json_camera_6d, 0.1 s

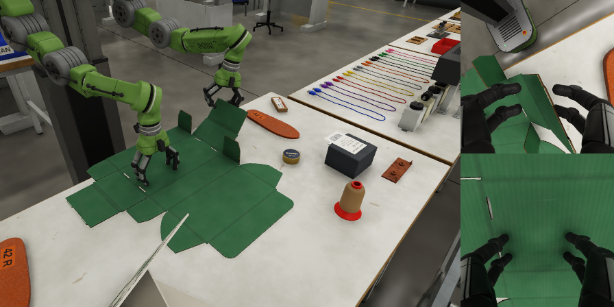R -227 56 997, -2 80 59, 70 -42 58, 91, tips 18 -53 147, 18 54 147, -18 53 146, -18 -53 146. L -36 -171 1182, -24 81 54, 92 1 39, 44, tips 18 29 131, 18 -31 131, -18 -31 131, -18 32 131. Base. Camera 663, 3 -80 -60
{"right": {"position": [-0.227, 0.056, 0.997], "rotation": [-0.715, -0.424, 0.556, 0.699, -0.416, 0.581], "gripper": 0.091, "thumb": [0.018, -0.053, 0.147], "index": [0.018, 0.054, 0.147], "middle": [-0.018, 0.053, 0.146], "ring": [-0.018, -0.053, 0.146]}, "left": {"position": [-0.036, -0.171, 1.182], "rotation": [-0.310, -0.592, 0.744, 0.920, 0.010, 0.391], "gripper": 0.044, "thumb": [0.018, 0.029, 0.131], "index": [0.018, -0.031, 0.131], "middle": [-0.018, -0.031, 0.131], "ring": [-0.018, 0.032, 0.131]}, "base": [0.000, 0.000, 0.000]}

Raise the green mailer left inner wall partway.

{"right": {"position": [-0.229, 0.068, 1.009], "rotation": [-0.714, -0.431, 0.552, 0.699, -0.410, 0.585], "gripper": 0.097, "thumb": [0.018, -0.053, 0.147], "index": [0.018, 0.059, 0.148], "middle": [-0.018, 0.053, 0.147], "ring": [-0.018, -0.038, 0.148]}, "left": {"position": [-0.055, -0.175, 1.142], "rotation": [-0.378, -0.485, 0.789, 0.917, -0.077, 0.392], "gripper": 0.045, "thumb": [0.018, 0.031, 0.130], "index": [0.018, -0.031, 0.131], "middle": [-0.018, -0.030, 0.131], "ring": [-0.018, 0.030, 0.131]}, "base": [0.000, 0.000, 0.000]}
